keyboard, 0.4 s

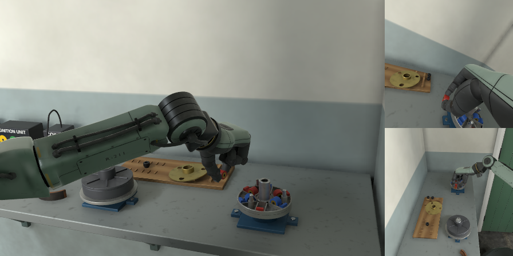R 46 391 805, 3 95 32, 68 -25 69, 5, tips 19 39 149, 21 71 151, 8 54 76, -13 51 68. Base. Camera 493, -2 34 94, 100 5 0

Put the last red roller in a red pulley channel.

> d45 r6 s61 i2 q16 l2 x5
